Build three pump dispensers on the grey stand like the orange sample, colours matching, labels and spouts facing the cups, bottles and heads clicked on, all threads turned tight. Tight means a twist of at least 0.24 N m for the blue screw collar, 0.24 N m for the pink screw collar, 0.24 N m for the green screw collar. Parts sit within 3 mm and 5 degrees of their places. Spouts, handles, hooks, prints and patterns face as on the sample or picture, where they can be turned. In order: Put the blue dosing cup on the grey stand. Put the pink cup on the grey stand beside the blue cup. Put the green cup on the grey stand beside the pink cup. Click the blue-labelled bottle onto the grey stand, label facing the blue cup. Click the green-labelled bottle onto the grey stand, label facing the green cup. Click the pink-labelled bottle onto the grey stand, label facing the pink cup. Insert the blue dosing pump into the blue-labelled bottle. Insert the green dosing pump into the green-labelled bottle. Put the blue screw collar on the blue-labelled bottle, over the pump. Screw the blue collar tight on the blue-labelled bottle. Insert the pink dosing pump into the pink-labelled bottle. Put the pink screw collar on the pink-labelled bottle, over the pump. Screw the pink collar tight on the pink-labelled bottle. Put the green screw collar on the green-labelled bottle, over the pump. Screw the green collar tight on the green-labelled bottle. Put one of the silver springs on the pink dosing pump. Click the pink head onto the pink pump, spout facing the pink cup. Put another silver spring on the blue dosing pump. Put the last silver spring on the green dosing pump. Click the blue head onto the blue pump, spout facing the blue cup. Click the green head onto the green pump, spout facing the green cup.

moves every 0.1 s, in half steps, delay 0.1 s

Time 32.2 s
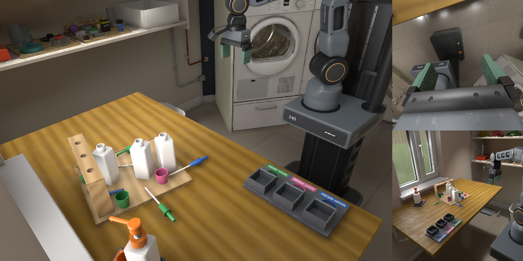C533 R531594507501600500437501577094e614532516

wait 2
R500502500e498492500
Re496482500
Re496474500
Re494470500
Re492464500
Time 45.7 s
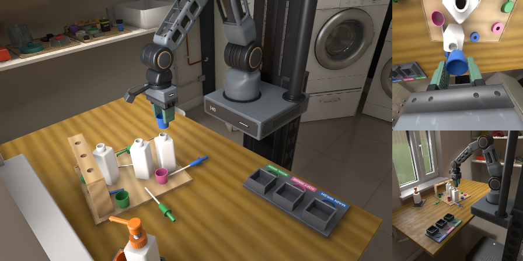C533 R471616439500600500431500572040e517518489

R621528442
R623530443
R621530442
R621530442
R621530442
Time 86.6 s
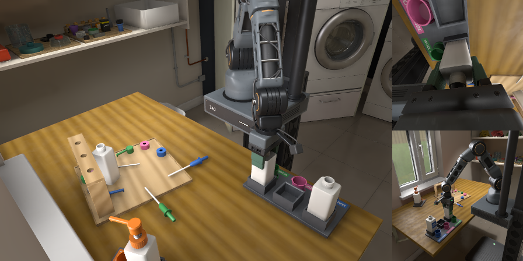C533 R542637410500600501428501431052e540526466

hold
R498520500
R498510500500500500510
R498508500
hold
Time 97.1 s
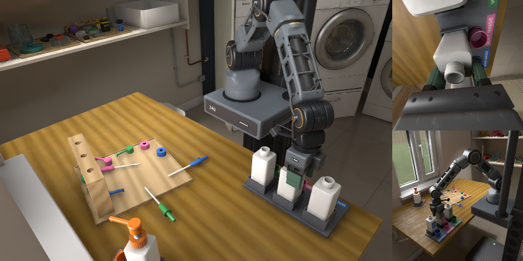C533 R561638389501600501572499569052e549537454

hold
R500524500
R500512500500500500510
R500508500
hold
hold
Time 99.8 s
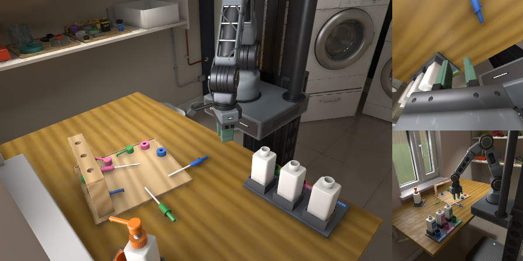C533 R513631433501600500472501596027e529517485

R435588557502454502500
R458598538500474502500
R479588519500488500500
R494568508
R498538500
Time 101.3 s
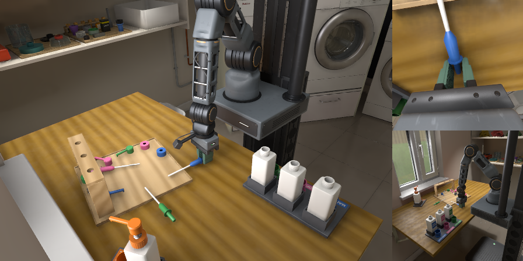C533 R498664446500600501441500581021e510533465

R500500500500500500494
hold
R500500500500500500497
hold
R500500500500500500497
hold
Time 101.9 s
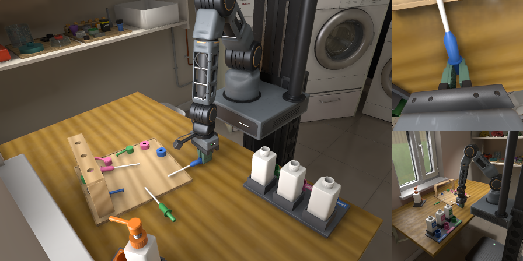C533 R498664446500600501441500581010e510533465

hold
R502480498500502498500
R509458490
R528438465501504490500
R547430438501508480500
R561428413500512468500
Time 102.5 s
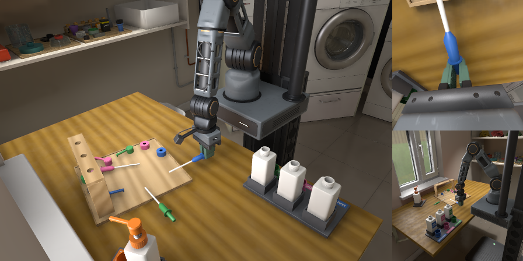C533 R502655441505600501443502582010e514528469

R567430403500516458500
R572430398503518452500
R574430398505520450500
R577428402507520446500
R577424404509518444500
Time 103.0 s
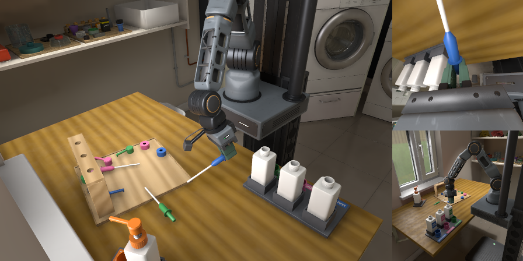C533 R520636417541591500460518590010e520527468

R581420410511518445500
R585416414513518443500
R588412423515518441500
R590410429515516439500
R593406439518514435500
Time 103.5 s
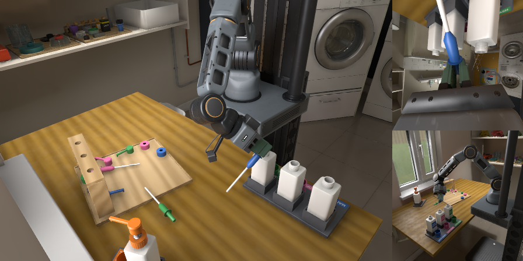C533 R542615395580560499485521597010e522533460

R595404447522512435497
R597400453524510435500
R596400457523508437500
R590410457519504447500
R576426456514502463500
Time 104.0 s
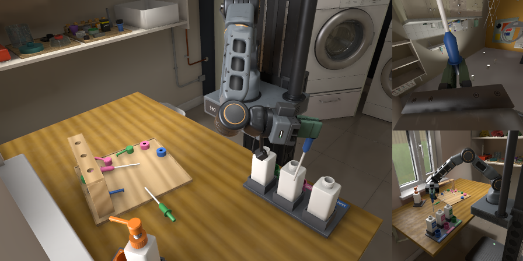C533 R566589383599510499500506600010e527538453

R554460465507502478500
R531492476
R513506487
hold
hold
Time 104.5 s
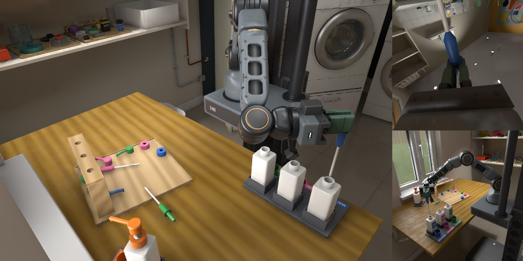C533 R576583376600497499501501600010e533541449

hold
R500520500
R500542500
R500566500
R500578500
R500586502
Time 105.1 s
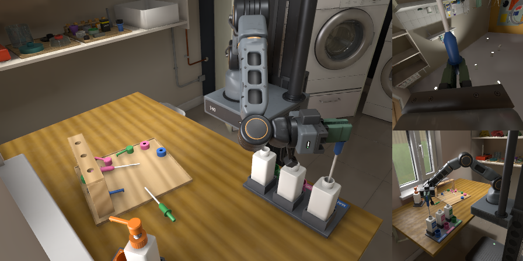C533 R576590376600497498502501600010e532545447

R500586500
R500576500
R500564500
R500550502
R500540500
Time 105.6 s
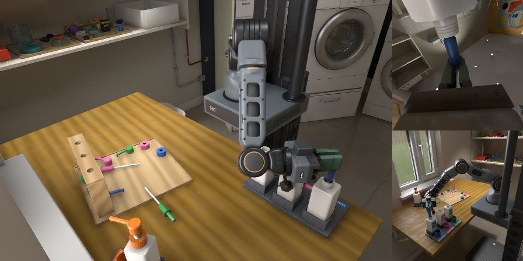C533 R576611376600497498502501600010e532556440

R500534500
R500530500
R500518500
hold
hold
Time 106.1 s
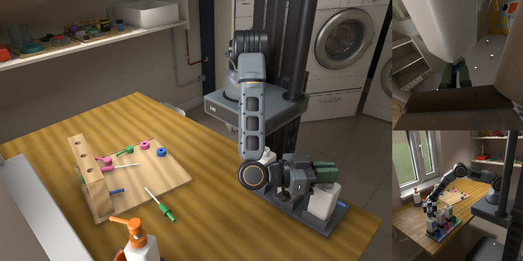C533 R576619376600497498502501600010e532562438

R500500502500500500510
hold
hold
hold
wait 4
R498480500
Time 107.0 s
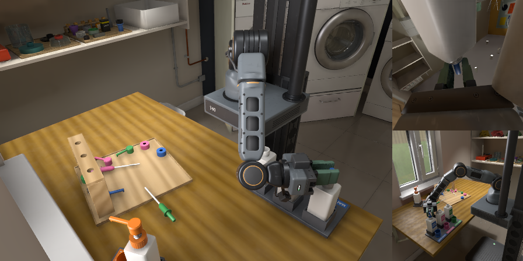C533 R576619376600497498502501600020e532562438

R496462500
R480464501502500500500
R458486502504498506500
R424516502515498523500
R400540503524498541500
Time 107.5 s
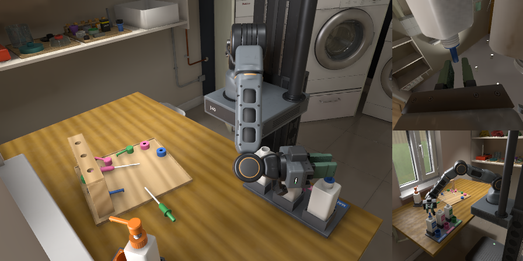C533 R572614376600499499501500600020e529558439

R384556506535500558500
R380564506542502570500
R376564505546508579500
R372562505544512582500
R370560505540516582500
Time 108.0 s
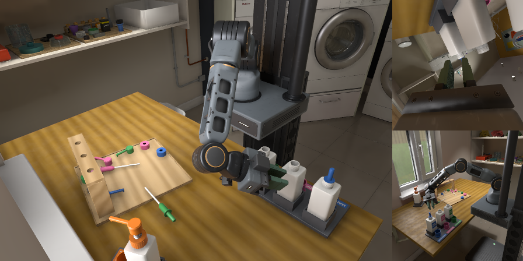C533 R543627377587548505511471595020e519557442

R367560507538518582507
R367558507534522584500
R365556507529524586500
R366554505523526587500
R366552505519526587500
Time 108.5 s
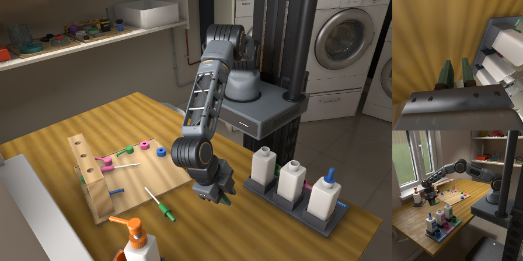C533 R509643379535592518552465578020e515560442

R372548505514524577500
R380546506509520565500
R406536503504512540500
R436526501501504520500
R468514500
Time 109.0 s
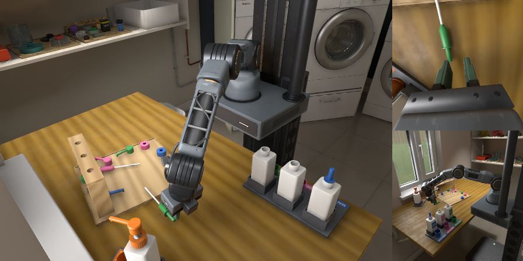C533 R477654380482594527578497562027e512572439

R490506501500500502500
hold
hold
R500514500
R500526500500500500494
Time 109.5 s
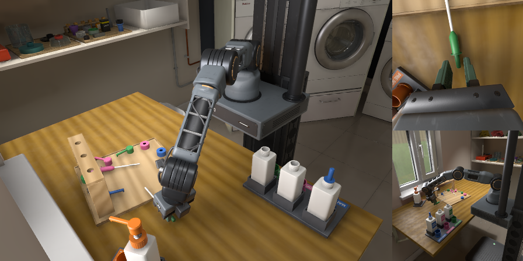C533 R473656380479594528579499562027e511574439

R500532500
R500526500
R500516500
R500506500500500500495
hold
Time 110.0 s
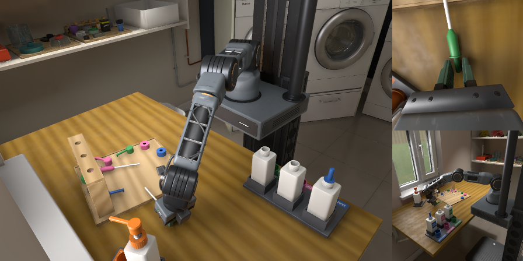C533 R473662380479594528579499562021e511579438

R502500500500500500494
hold
R500500500500500500497
hold
R500500500500500500497
hold
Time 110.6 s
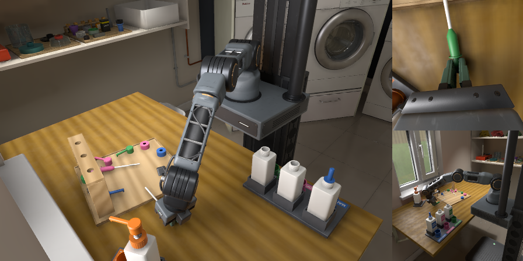C533 R473662380479594528579499562010e511579438

hold
R502482502
R506460504498500496500
R527436511495496488500
R551422523491492475500
R572412530486486459500
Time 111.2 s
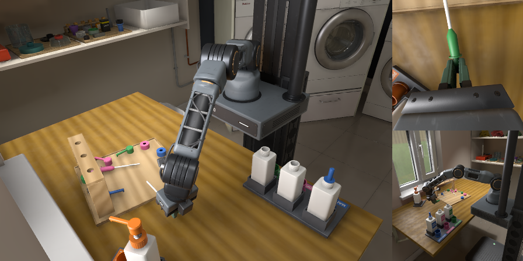C533 R477653382484596525577496563010e511571439

R582410532479484447500
R586410535475482441500
R588408535471480440500
R588406535469480440500
R588406533467482440500
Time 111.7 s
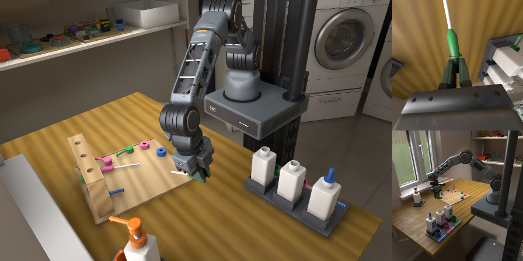C533 R499630391528596505560478577010e514542453

R588404533465482442500
R588402535463482444500
R586402535461484444500
R584402535459486444500
R584400535457488446500
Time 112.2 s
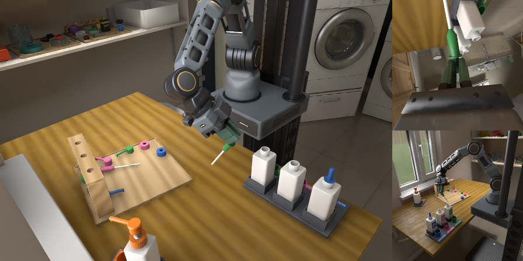C533 R521606400571569485536482591010e518527469

R582400534459490450500
R574408534466494458500
R565424530476496471500
R547458523487498483500
R529488514
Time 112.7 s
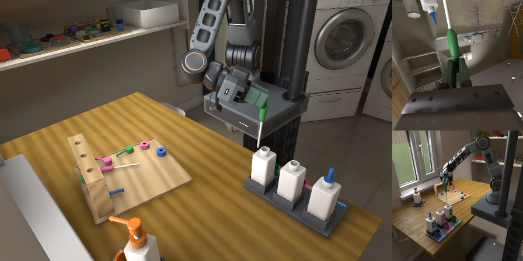C533 R540583408590534474528500596010e524518482

R512504505
hold
hold
hold
R498496502496500492500
R496492504495500484500
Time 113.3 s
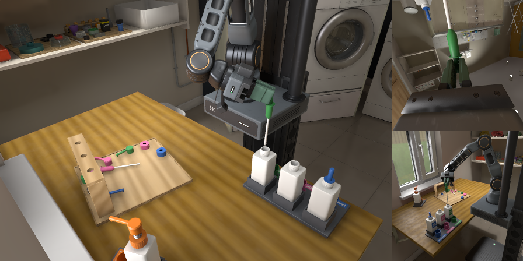C533 R543583409591533474527500596010e526518484

hold
R496498500498500496500
hold
R500500500
R500504500
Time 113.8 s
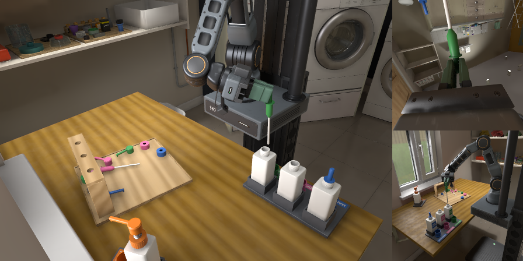C533 R542582410593525473527500596010e525518483

R502520500
R500540500500500498500
R500562500
R498578500
R500586500
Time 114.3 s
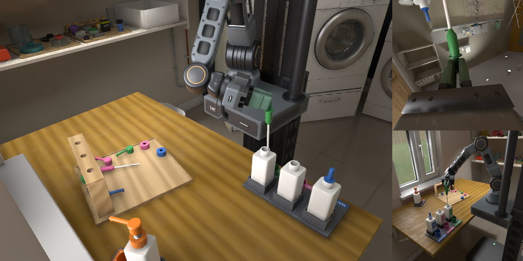C533 R542590410593524473527500596010e522520479

R500586500
R500576500
R500564500
R500550500
R500540500
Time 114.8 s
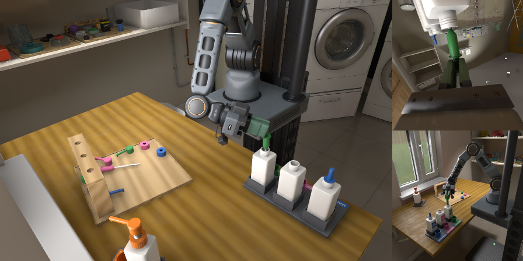C533 R542610409593524473528500596010e517529466

R500534500
R500530500
R500518500
hold
R500500500
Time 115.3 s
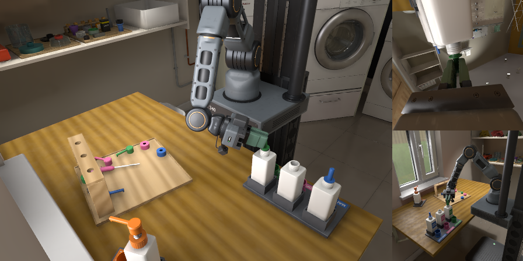C533 R542619409593524473528500596010e514534462

hold
R500500500500500500510
hold
hold
hold
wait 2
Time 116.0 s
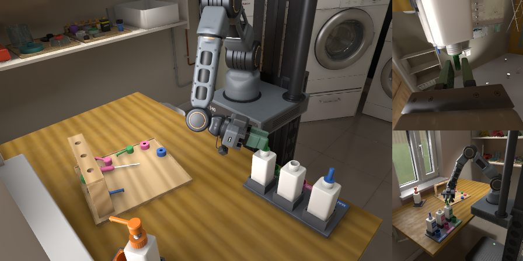C533 R542619409593524473528500596020e514534461

hold
hold
hold
R500482500
R496466502
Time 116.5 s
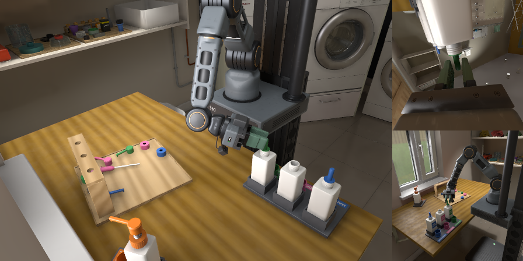C533 R542618409593524473528500596020e514534462

R481470511500500502500
R461490522500498506500
R436518535495496520500
R415540546490492536500
R401554553485488549500
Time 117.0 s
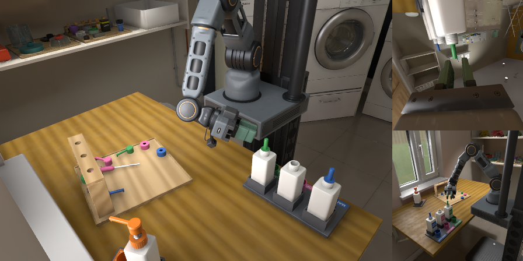C533 R532616414591533474526505596020e512530467

R395560554485484559531
R393560556487478563500
R393558556489474563500
R391558556491472564500
R389558556493470564500
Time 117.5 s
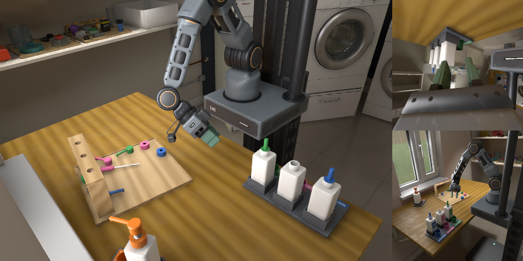C533 R505631429567571481501525597038e506528475

R389558558497468562500
R387556558499466560500
R387554558503464560500
R387552558507464558500
R393550554507466550500
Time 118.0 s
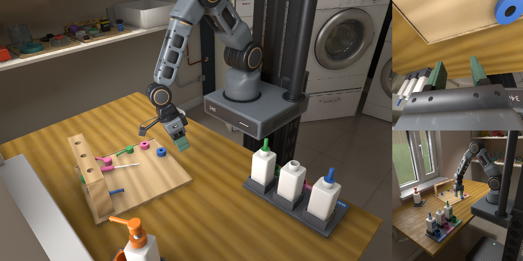C533 R476646444526596493461517591051e501529479

R399548551508472540500
R422538540507484526500
R446526527503492514500
R473512515
hold
